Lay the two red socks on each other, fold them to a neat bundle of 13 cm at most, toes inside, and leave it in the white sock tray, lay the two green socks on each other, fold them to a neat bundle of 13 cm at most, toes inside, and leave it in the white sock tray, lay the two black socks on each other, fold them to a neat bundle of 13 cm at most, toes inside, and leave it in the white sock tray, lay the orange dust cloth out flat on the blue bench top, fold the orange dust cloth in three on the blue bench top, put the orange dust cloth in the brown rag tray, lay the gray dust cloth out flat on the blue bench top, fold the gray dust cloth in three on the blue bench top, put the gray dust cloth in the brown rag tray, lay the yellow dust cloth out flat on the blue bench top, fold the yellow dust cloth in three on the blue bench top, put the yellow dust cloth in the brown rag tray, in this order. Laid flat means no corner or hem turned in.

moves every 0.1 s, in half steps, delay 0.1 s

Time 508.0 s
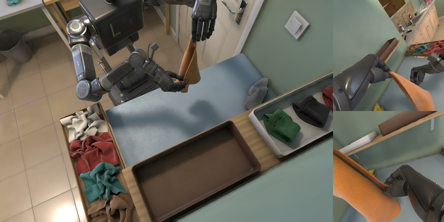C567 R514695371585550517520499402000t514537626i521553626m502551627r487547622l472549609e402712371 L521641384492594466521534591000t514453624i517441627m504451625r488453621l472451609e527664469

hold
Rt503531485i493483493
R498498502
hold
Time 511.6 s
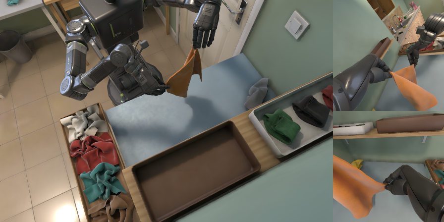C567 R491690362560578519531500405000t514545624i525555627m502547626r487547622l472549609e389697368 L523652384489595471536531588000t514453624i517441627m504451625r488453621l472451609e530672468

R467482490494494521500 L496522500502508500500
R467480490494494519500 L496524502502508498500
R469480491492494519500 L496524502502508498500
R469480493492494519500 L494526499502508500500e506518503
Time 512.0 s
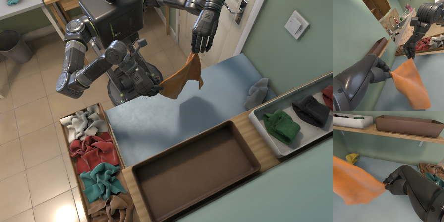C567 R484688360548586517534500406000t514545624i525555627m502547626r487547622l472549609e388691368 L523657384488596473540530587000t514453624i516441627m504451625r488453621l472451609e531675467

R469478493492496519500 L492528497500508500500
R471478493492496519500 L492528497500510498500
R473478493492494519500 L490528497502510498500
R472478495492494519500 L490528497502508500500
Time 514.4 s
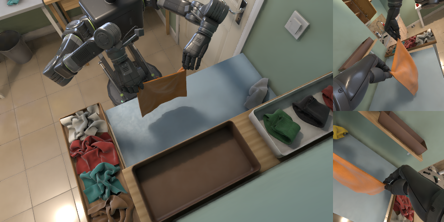C567 R467676355508600503545500411000t515545624i525555627m502547626r487547622l472549609e386672372 L516676380485597479555526579000t514453624i516441627m504451625r488453621l472451609e532686464

hold
hold
hold
hold
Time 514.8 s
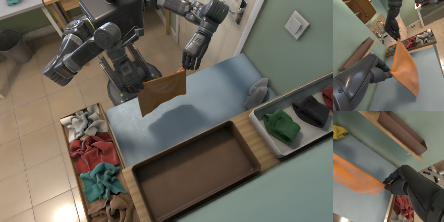C567 R467676355508600504545500411000t515545624i525555627m502547626r487547622l472549609e386672372 L516676380485597479555526579000t514453624i516441627m504451625r488453621l472451609e532686464

hold
hold
hold
hold
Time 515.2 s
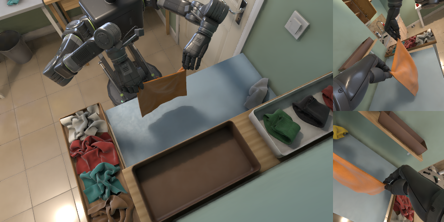C567 R467676355508600504545500411000t515545624i525555627m502547626r487547622l472549609e386672372 L516676380485597479555526579000t514453624i516441627m504451625r488453621l472451609e532686464

hold
R492498515e490490503 L492498517
R484498533e477482506 L484498533
R475496550e467480507 L477498550
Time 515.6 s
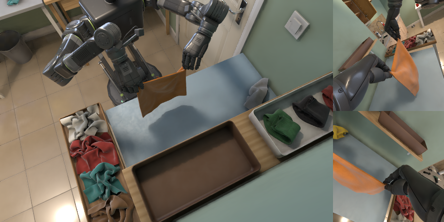C567 R466676356508600504545500411000t515545624i525555627m502547626r487547622l472549609e384670373 L515676381485597479556526579000t514453624i516441627m504451625r488453621l472451609e534688465

R470496559e465478508 L471496561500498500500
R467498563e461478510 L469498565500498500500
R469500561e464476512 L469500561500498500500
R472500557e472476513 L472502557
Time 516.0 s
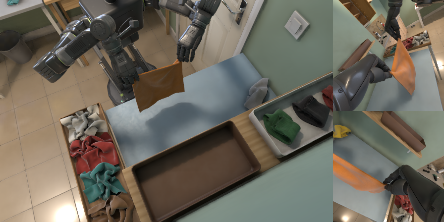C567 R461676366508600503545499411000t515545624i525555627m502547626r487547622l472549609e378667374 L510676391486597478555526580000t514453624i516441627m504451625r488453621l472451609e538692471

R472498555e470478513 L472500555500498500500
R472498553e472476515 L474500554
R474498552e479482512 L474498552502498500500
R475502550e483488508 L474500552502498500500
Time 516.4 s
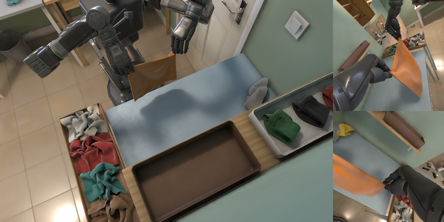C567 R455676378508600503545499411000t515545624i525555627m502547626r487547622l472549609e371661378 L504676403486596478553526580000t514453624i516441627m504451625r488453621l472451609e542696477

R475502550e481486510 L477504550
R477504550e478480516 L477506550500498500500
R477506550e480482514 L477508550
R477510548e485490508 L475510548500498500500
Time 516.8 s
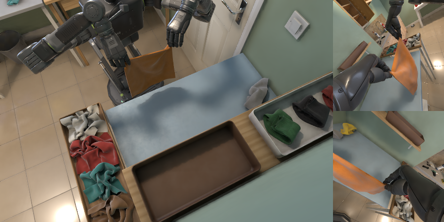C567 R450678388508600503545499411000t515545624i525555627m502547626r487547622l472549609e367658380 L500677412487597478552526581000t514453624i516441627m504451625r488453621l472451609e545698482

R477512544e489496505 L477512544500498500500
R480514536e492498503 L482514536
R485516529 L487516529502498500500
R490518521 L490518521
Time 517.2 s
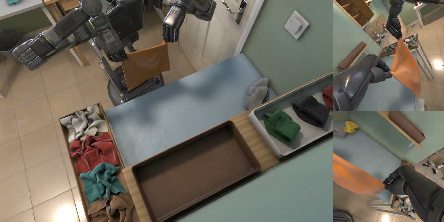C567 R447680395508600503545499411000t515545624i525555627m502547626r487547622l472549609e365657381 L496680420487597477551526582000t514453624i516441627m504451625r488453621l472451609e546700486

R493524513 L492522515
R495530510 L495528510
R497538506 L497538506
R497544506 L498546504
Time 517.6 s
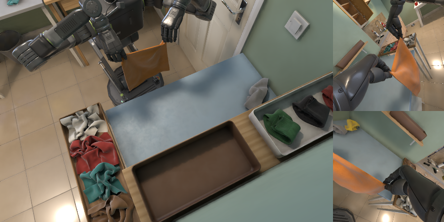C567 R445686398508600503545500411000t515545624i525555627m502547626r487547622l472549609e364659380 L494686423487597478550526583000t514453624i516441627m504451625r488453621l472451609e547705490

R498546504 L498548504
R498546504 L498546504
R498544504 L498544504
R500538500 L500538500
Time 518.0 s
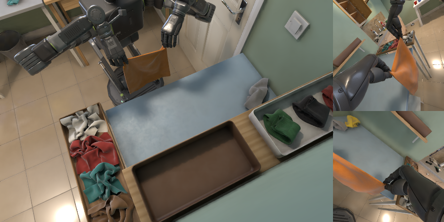C567 R445695398508600503545500411000t515545624i525555627m502547626r487547622l472549609e364663378 L494695423487597478550525583000t514453624i516441627m504451625r488453621l472451609e548712494

R503532494 L503534494
R508528483e496512496 L508528485500502500500
R511528473 L513526475
R516526465500500502500 L518524464498504500500
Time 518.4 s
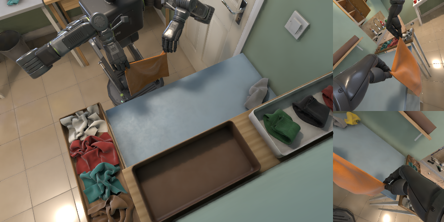C567 R446702397508600504545500411000t515545624i525555627m502547626r487547622l472549609e364665377 L495702422487597478551525582000t514453624i516441627m504451625r488453621l472451609e548716495

R521524458 L523524458
R525522452498500502500 L525524452500504500500
R526522448 L526522448500504500500
R526520448498500502500 L526522446500504500500
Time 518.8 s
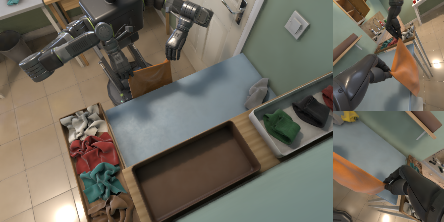C567 R450707388506600504545500411000t515545624i525555627m502547626r487547622l472549609e365669375 L499707413486597478552526581000t514453624i516441627m504451625r488453621l472451609e546719492

R526520446 L526522446500504500500
R525520450498500502500 L525520450498504500500
R525522452 L525520452498504498500
R523522456498500502500 L523522456
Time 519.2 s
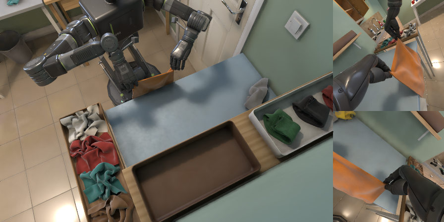C567 R456712377505600503545500411000t515545624i525555627m502547626r487547622l472549609e368674373 L505712401485597479555526579000t514453624i516441627m504451625r488453621l472451609e543721486

R521522458 L521520458500502500500
R521520458500500502500 L520520460500504500500
R520520460 L520520460
R522520460500500502500 L523522458
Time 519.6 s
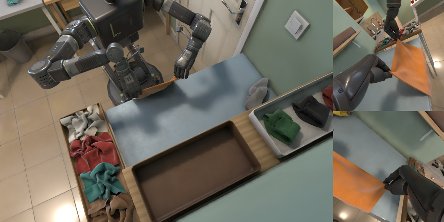C567 R460716369503600503545501411000t515545624i525555627m502547626r487547622l472549609e370676372 L509716393485597479557526578000t514453624i516441627m504451624r488453621l472451609e541721482

R523522458500500502500 L521522458498502500500
R523520458502500502500 L523520458498504500500
R521520458502500504500 L520518460
R521520458502500504500 L520518460
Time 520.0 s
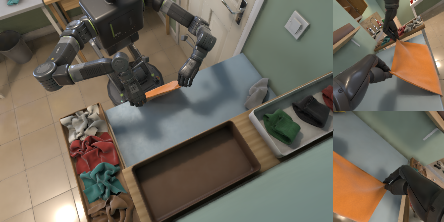C567 R464721360502600504545502411000t515545624i525555627m502547626r487547622l472549609e373679370 L513721385484597480559526577000t514453624i516441627m504451624r488453621l472451609e538721477

R521520458502500504500 L520520460500502498500
R522518460502500502500 L523520458
R523518458502500502500 L523520458498502500500
R520518462502500504500 L520516462498502500500
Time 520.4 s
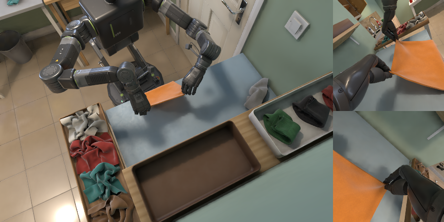C567 R469726350499600506545506411000t515545624i525555627m502547626r487547622l472549609e380682369 L518726375484597480560525576000t514453624i516441627m504451624r488453621l472451609e534719469

R518514466502500504500 L518514468
R515510473502500502500 L513510475500502498500
R510508481 L510508483
R505502492500500500500 L505504490
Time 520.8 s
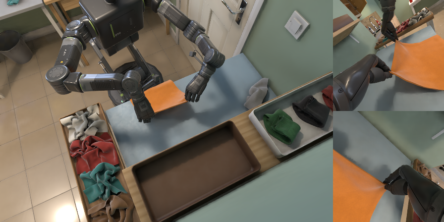C567 R473729343496600508545508411000t515545624i525555627m502547626r487547622l472549609e384683369 L522729368484597480561526575000t514453624i516441627m504451624r488453621l472451609e530716464

hold
hold
R500498502
hold
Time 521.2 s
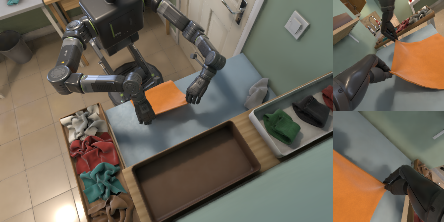C567 R473730343496600507545508411000t515545624i525555627m502547626r487547622l472549609e384683369 L522730367484597480561525575000t514453624i516441627m504451624r488453621l472451609e530716463

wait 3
R500496504 L500496504
R499496506 L499496506 B501500499
R499496508 L499496510 B503500498
R499498510500498500500 L499498514 B504500498
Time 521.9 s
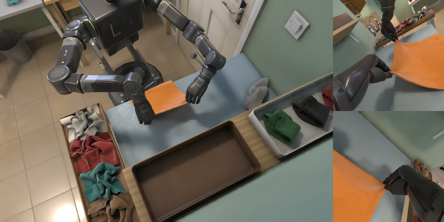C567 R473729343496600507545508411000t515545624i525555627m502547626r487547622l472549609e384683369 L522729367484597480561525575000t514453624i516441627m504451624r488453621l472451609e531716463

R501498512 L498500516500498500500 B506500497
R500498518500498500500 L498498520e514508520 B507500496
R500496520500498500500 L497498524500498502500 B508500495
R499498524 L499498528 B509501494
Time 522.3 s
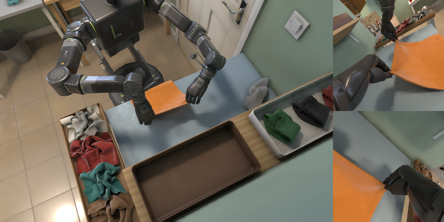C567 R473730342496600507545508411000t515545624i525555627m502547626r487547622l472549609e384683368 L522730367484597480561525575000t514453624i516441627m504451624r488453621l472451609e533718463

R501496526500496500500 L497496532500498500500 B510501493
R501498528 L498498534500496500500 B512500493
R501496530500496500500 L498498536 B513500493
R499498530 L496498538500496500500 B513500492
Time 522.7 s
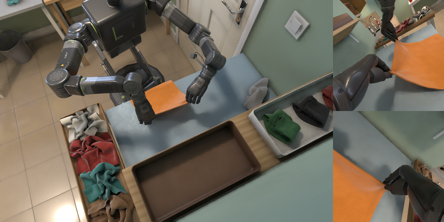C567 R473730343496600507545508411000t515545624i525555627m502547626r487547622l472549609e384683364 L523730367484597480561526575000t514453624i516441627m504451624r488453621l472451609e541722462

R500498534500496500500 L496498542500496500500 B514500491
R498496538500496500500 L495496544500496500500 B515500490
R500496536500494500500 L497498544 B515501490
R500498536 L497498544500496500500 B516501490
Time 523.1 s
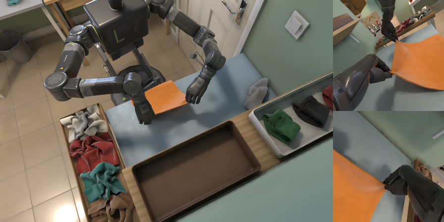C567 R473730343497600507545508411000t515545624i525555627m502547626r487547622l472549609e384683360 L522729367484597480561526575000t514453624i516441627m504451624r488453621l472451609e547725461

R500498538502496502500 L497498548500496500500 B517500490
R500498538502496502500 L497498546500496500500 B517500490
R500498538500494500500 L495500546502496500500 B516500490
R500498540500494500500 L495498548500496500500 B516500490
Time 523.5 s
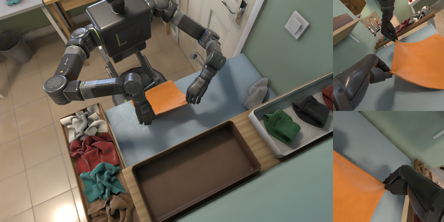C567 R473730342496600508545509411000t515545624i525555627m502547626r487547622l472549609e384682355 L523730367484597480561526575000t514453624i516441627m504451624r488453621l472451609e554728459

R498498542500496500500 L495498550500496500500 B516500490
R500498538500496500500e506488503 L495496546500496502500 B516501490
R500498536500496500500e504488502 L495498544502496502500 B516501490
R500498536500494500500e504492502 L497498544500496500500 B516500490
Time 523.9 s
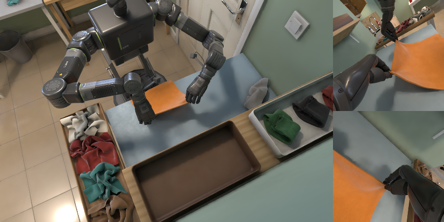C567 R473730343496600507545508411000t515545624i525555627m502547626r487547622l472549609e385681352 L522729367484597479561526575000t514453624i516441627m504451624r488453621l472451609e559729458

R500498534e504498500 L498498540500496500500 B515500491
R499496532500496500500 L494496540500496500500 B514500491
R499500532 L494500538 B512500492
R499498530500496500500 L496498536500498500500 B512500493
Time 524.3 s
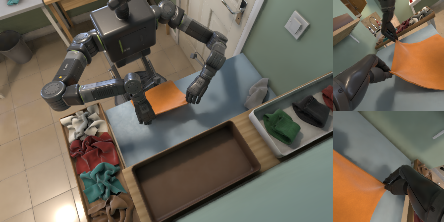C567 R473730343496600507545508411000t515545624i525555627m502547626r487547622l472549609e385680348 L522730367484597480561526575000t514453624i516441627m504451624r488453621l472451609e564730457

R499498528 L497496532500498500500 B511501493
R499498524500496500500 L497498528500496500500 B510501493
R500498520 L497500526 B509500495
R498496518 L498498522 B508500496
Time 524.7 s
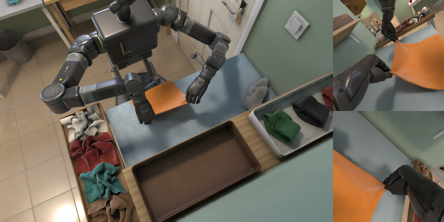C567 R473730343496600507545508411000t515545624i525555627m502547626r487547622l472549609e386679345 L522730367484596479561526575000t514453624i516441627m504451624r488453621l472451609e568730456

R497498514500498500500 L496498518 B506500496
R499498514 L496496516502498500500 B504500496
L497496512 B503500498
R497496506 L497496508
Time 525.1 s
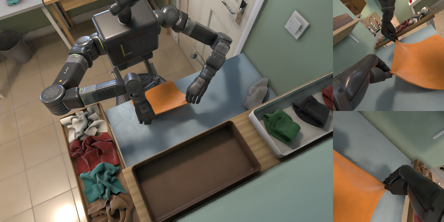C567 R473730343496600507545508411000t515545624i525555627m502547626r487547622l472549609e386679343 L522729368484597480561526575000t514453624i516441627m504451624r488453621l472451609e570730455

B501500500
R498498502
hold
hold
R503504494502500500500 L503504494
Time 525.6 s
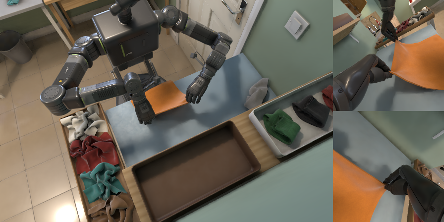C567 R473729343496600507545508411000t515545624i525555627m502547626r487547622l472549609e386679343 L522729368483597480561526575000t514453624i516441627m504451624r488453621l472451609e570730455

R506510485 L508510485500502500500
R511518473504500502500 L511518473
R516522465506500503500 L514520467498504500500
R518524462506500503500 L516522463
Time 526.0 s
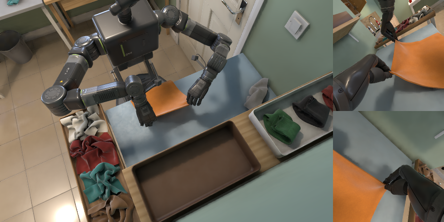C567 R475731340496600509545510411000t515545624i525555627m502547626r487547622l472549609e387680343 L524732365483597481562526574000t514453624i516441627m504451624r488453621l472451609e570731453

R518522464506500503500 L518522464498504502500
R518520464506500503500 L516520463498504502500
R518520464506500503500 L516520465
R516520463504500502500 L516520465496504500500
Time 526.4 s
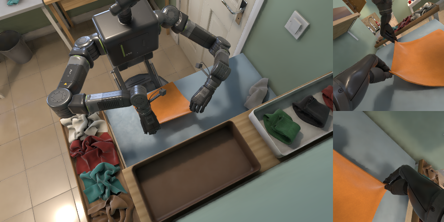C567 R478736333493599514544515412000t515545624i525555627m502547626r487547622l472549609e391684341 L527736357481596480563527572000t514453624i516441627m504451624r488453621l472451609e567733449

R516520465504500502500 L518518466
R518518466504500502500 L516518465498504500500
R518518464506500503500 L516518465498504502500
R518518464506500503500 L516518465498504502500
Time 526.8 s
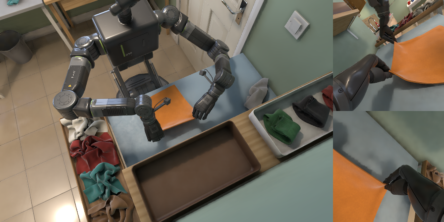C567 R482741325491598517544519412000t515545624i525555627m502547626r487547622l472549609e395686341 L531741350481596479565528570000t514453624i516441627m504451624r488453621l472451609e565734444

R516516463504500502500 L518516466498504502500
R516516465504500502500 L518516466496504502500
R516516465506500503500 L516516465496504502500
R518516466506500503500 L516516465496504502500
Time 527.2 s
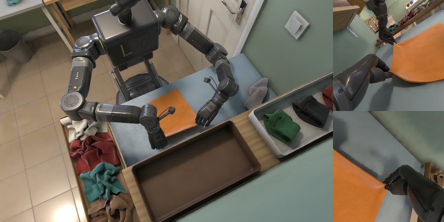C567 R486745318489597521544524413000t515545624i525555627m502547626r487547622l472549609e401689341 L534745343478595478567531568000t514453624i516441627m504451624r488453621l472451609e562735439

R518514464504500502500 L516514463498504502500
R518516466504500502500 L516514465498504502500
R518514466504500502500 L516512467498504502500
R518512468504500502500 L515512469
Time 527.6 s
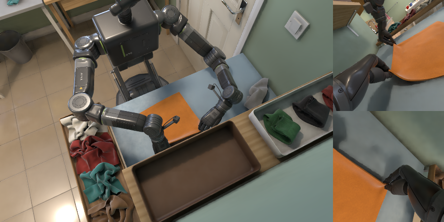C567 R490749310487596525543528414000t515545624i525555627m502547626r487547622l472549609e410692341 L538749335476594477568533565000t514453624i516441627m504451624r488453621l472451609e558734431

R515510469504500500500 L516508467498502500500
R515508469504500500500 L515508469498502500500
R513506469 L513508469
R513506471502500502500 L513506471500502500500
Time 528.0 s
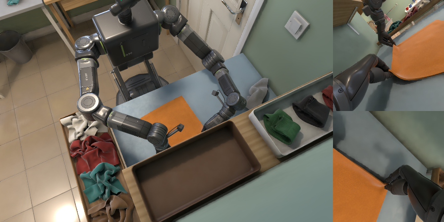C567 R493751304486595528543531415000t515545624i525555627m502547626r487547622l472549609e416694342 L541751329475594477569534564000t514453624i516441627m504451624r488453621l472451609e556732426

R513506473502500502500 L513504473
R513504475 L511502475
R510504479502500500500 L510502479
R508502485 L508500485498500498500
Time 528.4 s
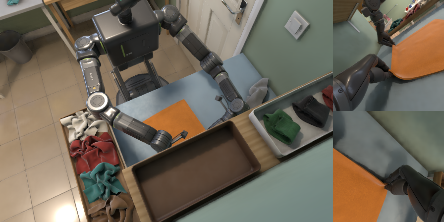C567 R496752298485594530542533416000t515545624i525555627m502547626r487547622l472549609e424696345 L544752323474594477570534563000t514453624i516441627m504451624r488453621l472451609e552727419

R503500488 L503500490
L501498494
hold
hold
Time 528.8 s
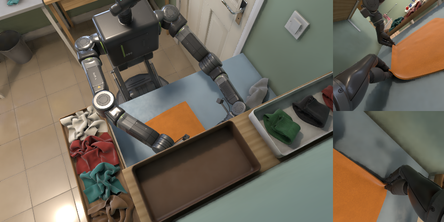C567 R497753295485594531542534416000t515545624i525555627m502547626r487547622l472549609e429697346 L546753320475594477570534563000t514453624i516441627m504451624r488453621l472451609e551724416

L498498504500502500500
hold
hold
hold
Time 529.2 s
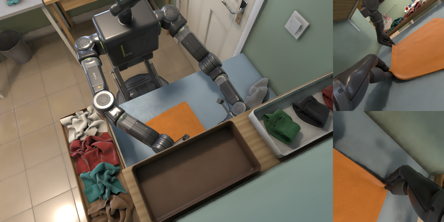C567 R497753295485594530542534416000t515545624i525555627m502547626r487547622l472549609e429697346 L546753320475594477570534562000t514453624i516441627m504451624r488453621l472451609e550724415

hold
L496496502
L494496501
hold
L496496502
hold
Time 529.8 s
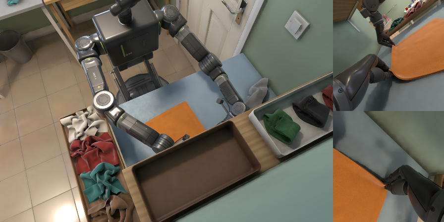C567 R497753295485594530542534416000t515545624i525555627m502547626r487547622l472549609e429697346 L545753320475594477570534562000t514453624i516441627m504451624r488453621l472451609e550724415

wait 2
R496496500t504526488i495481492m502493496r500501500l500502500 L500498502t504473487i503519493m501504497r500498501l500498500
R496496498t502508496i496495498m502505499r499510501l498507501 L502498502t502493496i504508496m500493500r499492501l499491501
R498498496t501487500i498509499m500519502r499521501l498518501 L506496505t500517501i503493499m500484502r499482501l499480501
R501498494t501476501i499515499m501520501r500522500l500524500 L508496505t500523501i502487500m500479503r500480500l500478500
R499498494t500472500i498515498m501517499l502518499 L508496505t500522500i501487499m500484501l501486499
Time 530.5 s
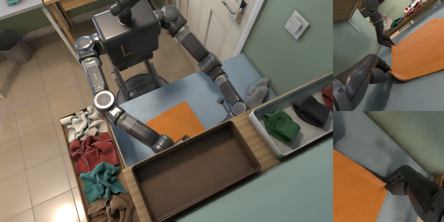C567 R497753295485594530542534416000t515545623i522559628m503553625r487556623l470556610e429697347 L546753320475594477570534562000t516454624i520439626m504446624r487445622l471442610e550724415

R499498494t500483500i499512499m502511498r501508499l502508499 L508496505t500517499i501490498m500485499r501491499l502493499
R498498496t500494499i500504499m501506499l501503500 L506496505t500508499i501494498m500489499r500495500l501496499
R498498496498500500500 L506494505t500504500
R496498496t500501500i500499500 L506494505i500501500m500500501r500498500
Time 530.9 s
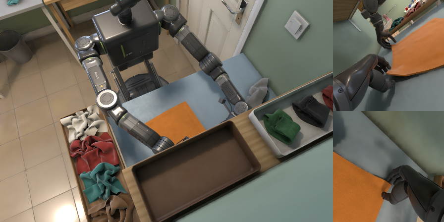C567 R498753293485594530542534416038t515520624i521573625m504572625r487572622l472574609e432697348 L548753321474594477570534562038t515478624i521425624m504425625r488429621l473427609e551723415

R496498498 L506496505i500504501m500504500
R496496500498500498500 L504496504t500499500m500505500
R498496500 L504496504
R496494500 L504494504
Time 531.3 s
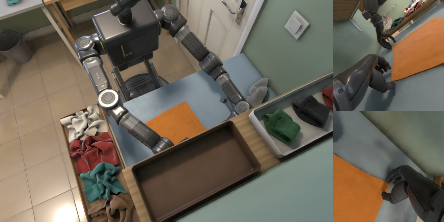C567 R498753292485594529542533416037t515521624i521572625m504573625r488573622l472575610e433697348 L549752321475594477570534562038t515479624i521427625m504426625r488427622l472425609e551722415

R496494500498500500500 L504492504502498500500
R496492500496500500500 L504492504
R496492500496500498500 L502490504502498498500
R496490502496500498500 L502490504
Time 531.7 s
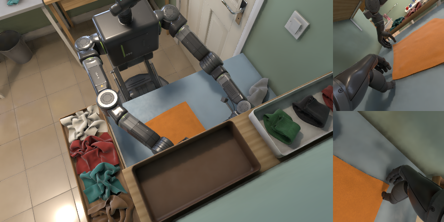C567 R498752291486595528543531415037t515521624i521572625m504573625r488573622l472575610e432697348 L551751321475594478570534563036t515479624i521428625m504428625r488427621l472425609e551721415

R496488502496500498500 L502488504500498498500
R496486502 L502488504500498498500
R496486502496500498500 L502488504500498498500
R496486502496500498500 L502488504502498498500
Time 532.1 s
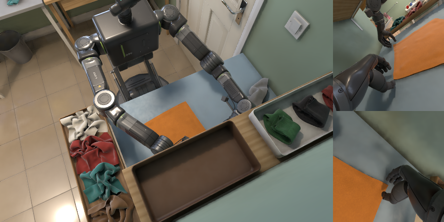C567 R498750291487596526543529415037t515521624i521572625m504573625r488573622l472575610e429696347 L552750322476594478569533564036t515479624i521428625m504428625r488427621l472425609e552721416

R496486502496500498500 L500490504502498498500
L500490504500498498500
R498492504498500500500 L500492502500498498500
L498494502
